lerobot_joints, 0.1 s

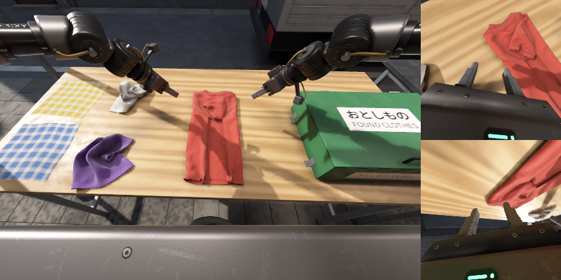R joints 113 40 -122 106 -36 -1 -67, 619 -194 920, 42 41 -81, -70 72 1, 55. L joints 107 37 -112 102 -41 0 -71, 630 156 919, 39 -44 -81, -74 -67 0, 55. Torso joints 634. Base. Head 0 56. Camera 122 0 1318, 56 0 -83, 0 -100 0
{"right_j1.pos": 112.9, "right_j2.pos": 40.2, "right_j3.pos": -121.6, "right_j4.pos": 105.8, "right_j5.pos": -35.7, "right_j6.pos": -0.6, "right_j7.pos": -67.4, "right_grip.pos": 50, "left_j1.pos": 107.0, "left_j2.pos": 36.7, "left_j3.pos": -112.4, "left_j4.pos": 101.5, "left_j5.pos": -41.1, "left_j6.pos": -0.1, "left_j7.pos": -71.1, "left_grip.pos": 50, "t1.pos": 634.4, "forward.pos": 0.0, "left.pos": 0.0, "turn_left.pos": 0.0, "pan.pos": 0.0, "tilt.pos": 55.9}

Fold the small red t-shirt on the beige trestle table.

{"right_j1.pos": 112.0, "right_j2.pos": 38.0, "right_j3.pos": -122.4, "right_j4.pos": 102.3, "right_j5.pos": -33.4, "right_j6.pos": 1.0, "right_j7.pos": -68.7, "right_grip.pos": 50, "left_j1.pos": 105.8, "left_j2.pos": 34.7, "left_j3.pos": -112.3, "left_j4.pos": 97.6, "left_j5.pos": -39.8, "left_j6.pos": 1.4, "left_j7.pos": -73.1, "left_grip.pos": 50, "t1.pos": 634.5, "forward.pos": 0.0, "left.pos": 0.0, "turn_left.pos": 0.0, "pan.pos": 0.0, "tilt.pos": 55.8}
